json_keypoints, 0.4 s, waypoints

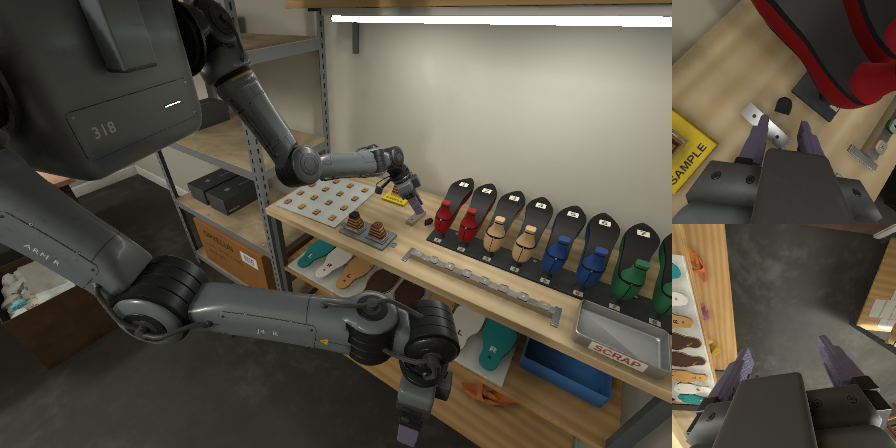R 584 -90 116, 0 0 -100, 0 -100 0, 94. L 480 607 73, 51 10 -85, 22 -97 2, 42. Base. Camera 577 -374 699, -32 75 -59, 93 36 -4
{"right": {"points": [584.0, -89.8, 235.5, 584.1, -32.8, 115.5, 584.2, -146.8, 115.5]}, "left": {"points": [418.6, 595.2, 175.8, 487.1, 576.5, 74.2, 473.2, 637.1, 72.8]}, "base": [0.0, 0.0, 0.000]}

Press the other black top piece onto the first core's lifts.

{"right": {"points": [583.9, -89.7, 235.4, 583.9, -32.8, 115.3, 583.9, -146.8, 115.4]}, "left": {"points": [429.3, 612.7, 141.0, 501.8, 584.9, 44.4, 496.6, 646.9, 42.7]}, "base": [0.0, -0.1, 0.000]}
